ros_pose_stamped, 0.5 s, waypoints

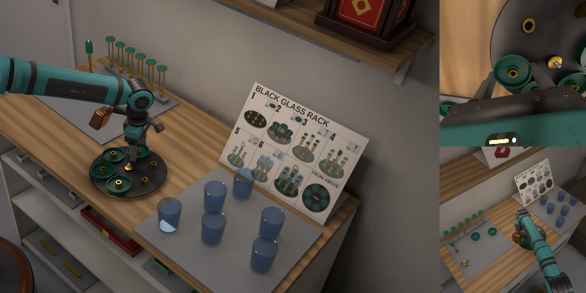R 569 -418 34, 0 0 -100, -98 -18 0, 73. Base. Camera -449 -1083 1064, 73 27 -63, 43 -90 11
pose: {position: {x: 0.5687, y: -0.4177, z: 0.0344}, orientation: {x: 0.769, y: -0.639, z: 0.001, w: 0.001}}
gripper: {position: 0.0731}
base: {forward: 0.0000, left: 0.0000, turn_left: 0.000}

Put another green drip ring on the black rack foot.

pose: {position: {x: 0.5684, y: -0.4177, z: 0.0283}, orientation: {x: 0.769, y: -0.639, z: 0.001, w: 0.001}}
gripper: {position: 0.0861}
